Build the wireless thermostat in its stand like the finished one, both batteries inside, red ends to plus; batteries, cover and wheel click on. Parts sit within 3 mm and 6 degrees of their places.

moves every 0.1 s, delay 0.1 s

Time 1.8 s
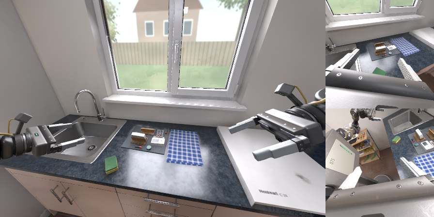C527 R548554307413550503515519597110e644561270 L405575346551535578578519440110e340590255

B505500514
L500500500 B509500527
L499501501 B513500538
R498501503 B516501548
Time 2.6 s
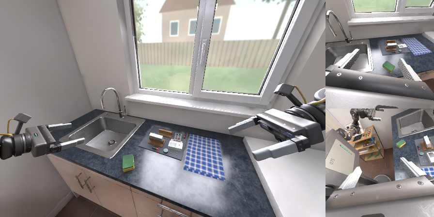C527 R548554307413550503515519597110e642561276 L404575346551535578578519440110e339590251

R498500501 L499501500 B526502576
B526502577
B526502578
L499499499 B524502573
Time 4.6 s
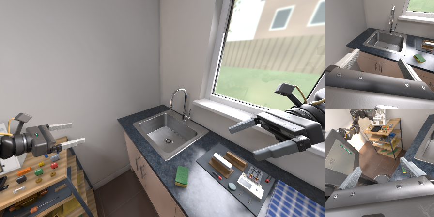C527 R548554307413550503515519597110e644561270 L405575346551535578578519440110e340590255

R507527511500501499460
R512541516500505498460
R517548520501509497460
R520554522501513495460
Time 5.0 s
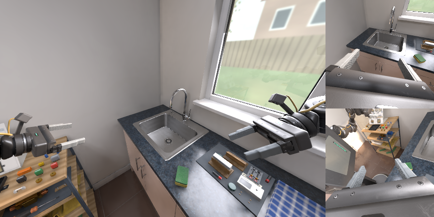C527 R552567312415552507520519596069e646567264 L405576346551535578578519440110e340590255

R522555523501517493465
R523556524502521491500
R524556525502524490500
R525556525502524490500
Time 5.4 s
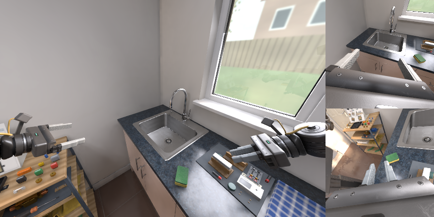C527 R562591322425560529546514588026e649573254 L405575346551535578578519440110e340590255

R525555524502523490500
R523553523502521491500
R520551522501519493500
R512546520501514495500
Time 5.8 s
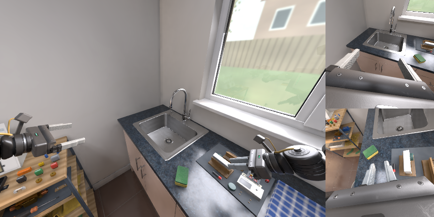C527 R572614332447568551572504569026e648579251 L405575346551535578578519440110e340590255

R505542518501509496500
R499535516501505497500
R495529513
R494523510500502500500e494513506
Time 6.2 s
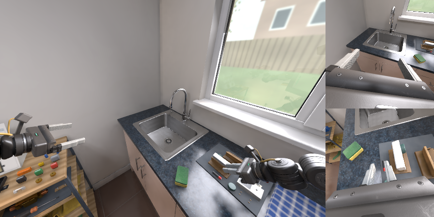C527 R574631339456570557579500561026e645589254 L405575346551535578578519440110e340590255

R495517507
R497509504
hold
hold
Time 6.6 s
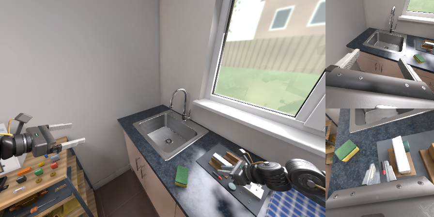C527 R572638341457570557580500560026e644591256 L405576346551535578578519440110e340590255

hold
hold
R504510498501501500500
R506522497501502499500
R503527501500502499500
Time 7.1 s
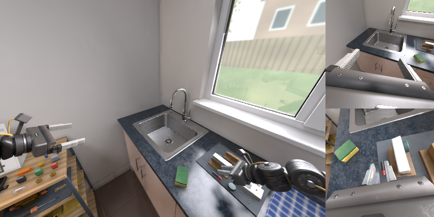C527 R573640341458569558581500559026e644593253 L405576346551535578578519440110e341590255

R497524506
R494519508
R494515507
R496509505
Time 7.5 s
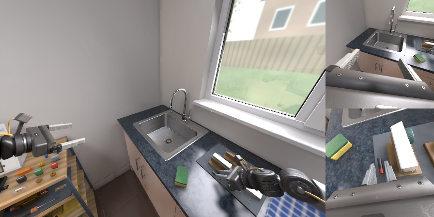C527 R572650343459570559582499558026e641599255 L405576346551535578578519440110e340590255

R498505502
R500503501
hold
hold
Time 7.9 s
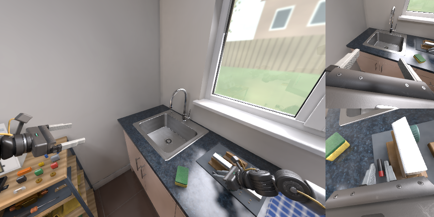C527 R572652345459570559582499558026e640600256 L405576346551535578578519440110e340590255

R499500500500500501474
hold
hold
hold
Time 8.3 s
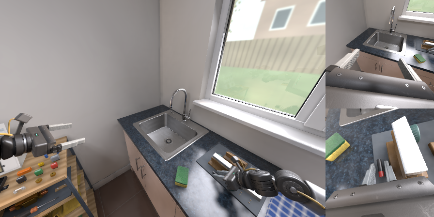C527 R571652345458569559582500558014e640600255 L405576346551535578578519440110e340590255

hold
hold
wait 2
R501485500500501500500
R503470500500503500500
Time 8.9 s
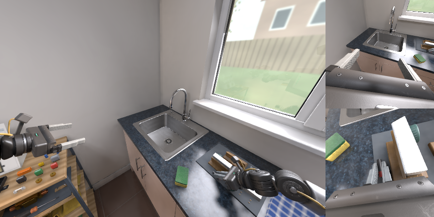C527 R571652344458569559582500558012e640600255 L405576346551535578578519440110e340590255

R509456501500509499500
R515448502500515499500
R522451503500520500500
R528460504500524500500
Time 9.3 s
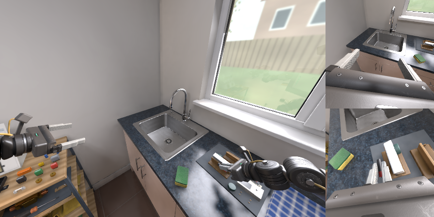C527 R578630345472569566592499540012e644589258 L405576346551535578578519440110e340590255

R533470504500526500500
R535479504500526500500
R537487504500527500500e498479516
R538493503499527500500e499475517
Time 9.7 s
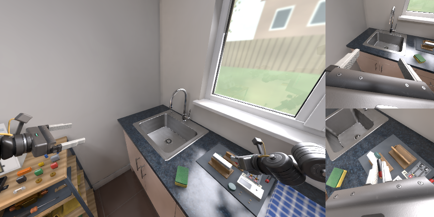C527 R592620346498569572600500503012e644581263 L405575346551535578578519440110e340590255

R539498503499527500500e497476518
R539504502500527499500e495477520
R538510501500526499500e494471520
R537515501500526500500e491465522
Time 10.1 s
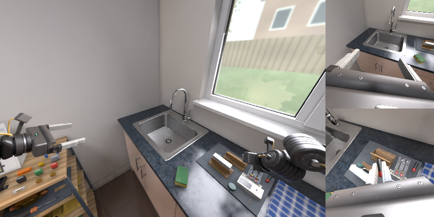C527 R608621347525569568594500465012e643570270 L405575346551535578578519441110e340590255

R534521500499526500500e487471527
R530526500499524500500e484479528
R524529500500521499500e482489528
R520533498500518499500e481496526
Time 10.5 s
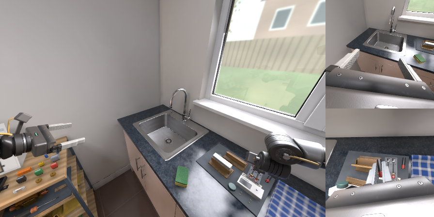C527 R621632347547569555576500435012e637561281 L405576346551535578578519440110e341590255

R515532498500514500500e483499521
R511528498500511500500e486503518
R506522499500507500500e488503513
R503517499500504500500e490500510
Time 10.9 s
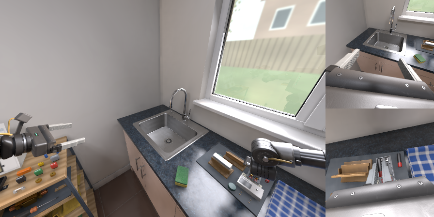C527 R626642346555569547565500424012e632560288 L405575346551535578578519440110e340590255

R501509499e496498506
hold
hold
hold
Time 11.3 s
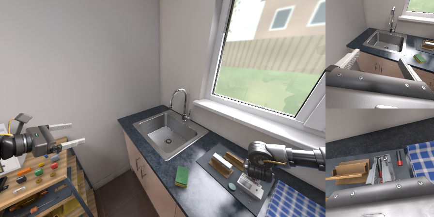C527 R626646346556569546563500422012e630561290 L405576346551535578578519440110e340590255

R500502502
R500504504499499500500
R500505504
R500505501
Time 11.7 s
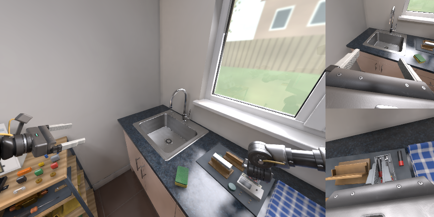C527 R627647347556569545563499423012e630561291 L405576346551535578578519440110e340590255

R500506500
R500506499
R500507500
R500507500
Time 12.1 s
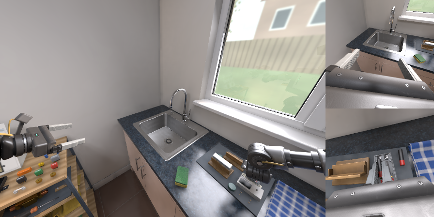C527 R627650347556569546563499423012e630563291 L405576346551535578578519440110e340590255

R500509500
R500511500
R500513500
R500512500
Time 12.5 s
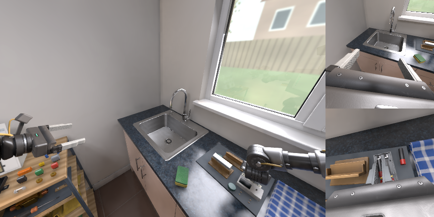C527 R627651348557568546563500423013e629565292 L405576346551535578578519440110e341590255

R500512500
hold
hold
R500505500
R500500500498500502510
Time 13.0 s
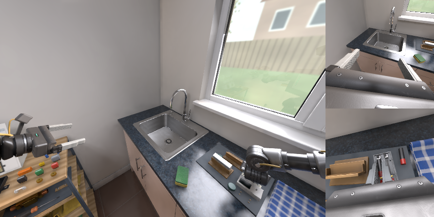C527 R627652348557567547563500423012e630565292 L405576346551535578578519441110e341590256

R500498500498500502508
hold
hold
R499497498
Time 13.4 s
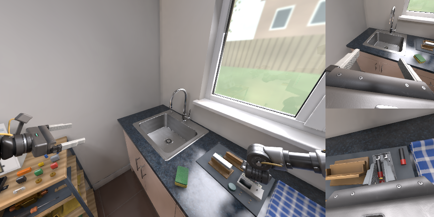C527 R626651347556569545563499423022e629564291 L405576346551535578578519440110e340590255

R496487493
R494476487500501500500e496479504
R503471478500505500500e495467505
R516473472500509500500e498462499
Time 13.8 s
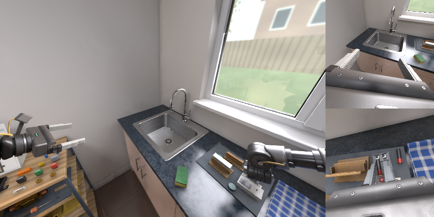C527 R625646344556570545563500422020e629560291 L405575346551535578578519440110e340590255

R524482473500510500500e506476491
R525494480500508500500e510492488
R520507491
R513513500500502500500
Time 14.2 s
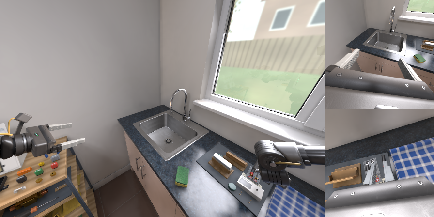C527 R634638334561569538553500415020e632550287 L405575346551535578578519440110e341590255

R506510502
hold
hold
hold
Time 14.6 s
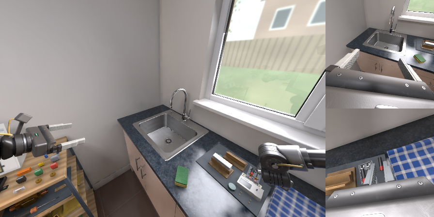C527 R636642334561569538552500415020e633552286 L405576346551535578578519440110e340590255

hold
hold
R504508503
R508516506
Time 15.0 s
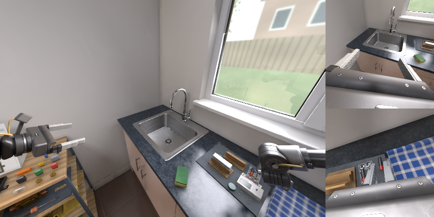C527 R636642334561569538552500415020e633553286 L405575346551535578578519440110e340590255

R510519506
R509517506
R507514505e505513496
R505511503e505512495
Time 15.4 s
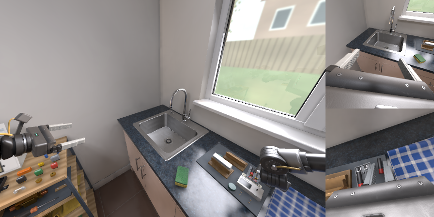C527 R640650337562569537552500415020e634558285 L405575346551535578578519440110e340590255

R504507502e504510494
R503504502500500500500e503508495
R502502501e503505497
hold
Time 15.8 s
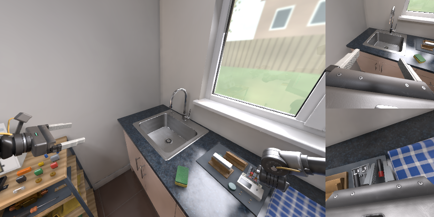C527 R642652337562569537552500414020e635561283 L405575346551535578578519440110e340590255

hold
R499500500500500500479
hold
hold
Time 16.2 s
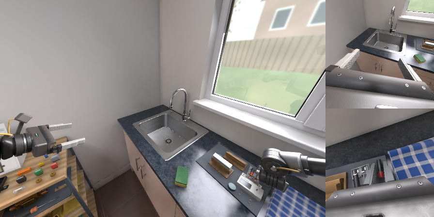C527 R642653338562569537552500415017e635562283 L405576346551535578578519440110e340590255

hold
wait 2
R497489498502498501500
R493480495504497503500
R488483492508495506500e521497470
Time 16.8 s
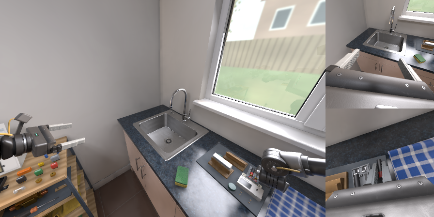C527 R641650337560569540553502416012e638559280 L405576346551535578578519440110e340590254

R485491491511493508500e526506458
R485495492511492508500e524507455
R487497494509493507500e520506460
R489498500506496505500
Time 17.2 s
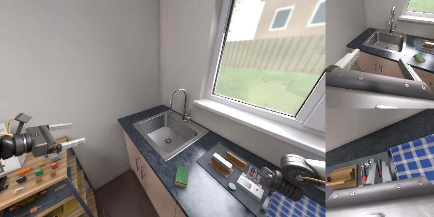C527 R634645334549568555560519422012e646562264 L405575346551535578578519440110e340590255

R491499506504497503500
R495499506
hold
R500500500
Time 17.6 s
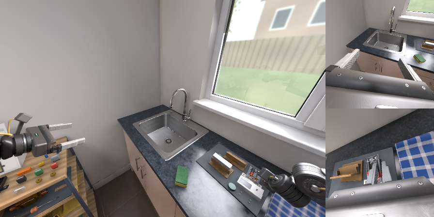C527 R632645335544567559562525426012e648562261 L405575346551535578578519440110e340590255

hold
hold
hold
R497500509
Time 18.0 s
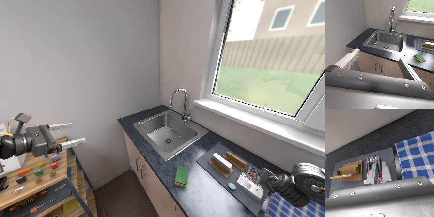C527 R632645335544567560562525426012e647562261 L405575346551535578578519440110e340590255

R496501517
R495502518
R496504514
R497505508
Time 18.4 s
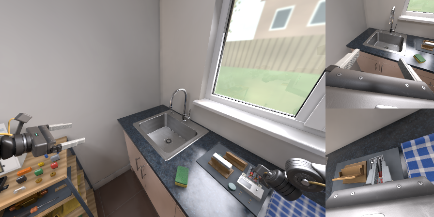C527 R630646341544567559562525426012e645563268 L405575346551535578578519440110e340590255

R499506503
R500506500501500500500
R500506500
R500506500
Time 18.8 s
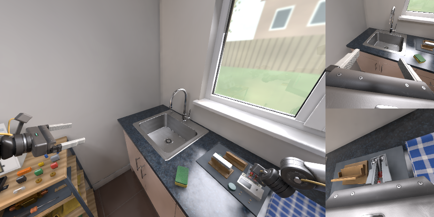C527 R630649343544567560562526426012e644564269 L405575346551535578578519440110e340590255

R500504500500500500510
R500502499500500500506
hold
hold
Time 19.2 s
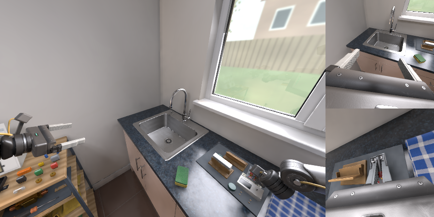C527 R630650343544567560562526426019e644565269 L405575346551535578578519440110e340590255

hold
hold
R501496499
R501492499498500499500
R500492500491500494500e485487527
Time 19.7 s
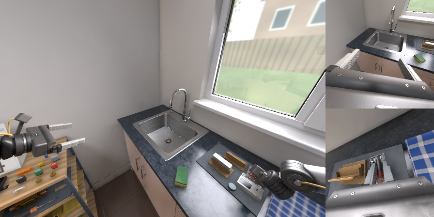C527 R630649343544567560562526426018e644564269 L405575346551535578578519440110e340590255

R498492501483500487500e469485552
R499491503484500485482e467488550
R500494502491501491500
hold
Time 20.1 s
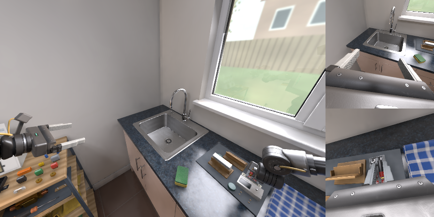C527 R630645343554570547565501424018e635559285 L405576346551535578578519441110e341590254

hold
hold
hold
R498501502
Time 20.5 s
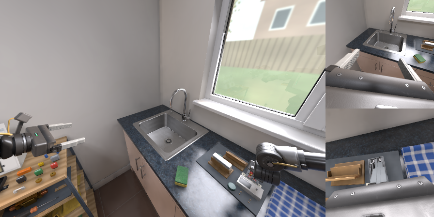C527 R630645343555570546564500423000e633559286 L404575346551535578578519441110e340590255

R499504501
R500506500
R501507499
R500508499
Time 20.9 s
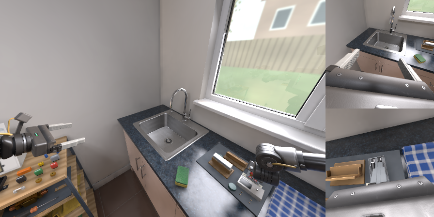C527 R630647343555570546564500423000e634560286 L405575346551535578578519440110e340590255

R500509500
R500510500
R501511500
R501512500
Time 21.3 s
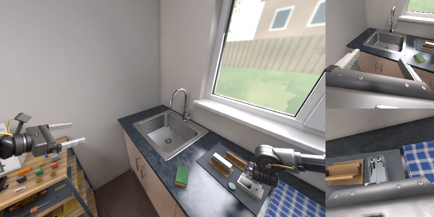C527 R630648344556569546564500423000e634562287 L405575346551535578578519440110e341590256

hold
R501512500
hold
hold
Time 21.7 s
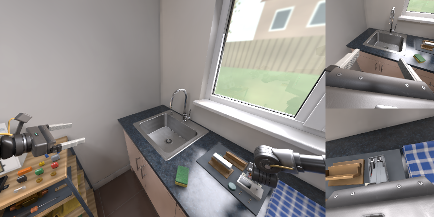C527 R630648344556568547564500423000e634562288 L405575346551535578578519441110e341590256

R501504500
R500496499498499502500
R495485494499496501500
R489475488499493501540
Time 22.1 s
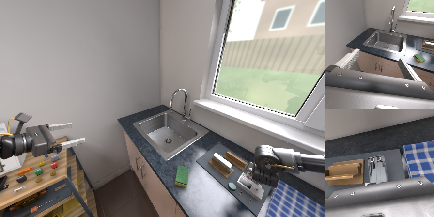C527 R629647342555569546565500424000e634560285 L405575346551535578578519440110e340589255

R486475484499485501540
R487481484500478500540
R490488486500474500540
R493492488500474501540
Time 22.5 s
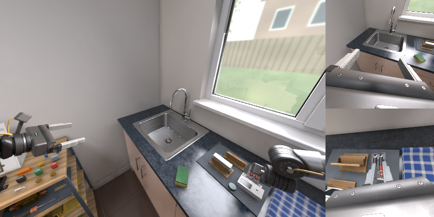C527 R624638337542570558581499442031e646558267 L405575346551535578578519440110e341590255

R493492489501473501540
R491491489501472500500
R490490490501472500500
R491492490501472500500
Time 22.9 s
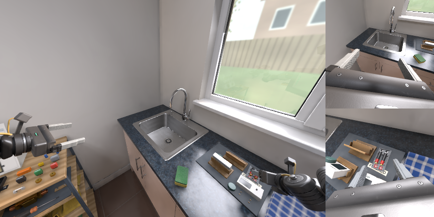C527 R620635332516570569597500477078e653562239 L405575346551535578578519440110e340590255

R492492489501472500500
R493493488501471501500
R493493487501473501500
R492493486500474500500
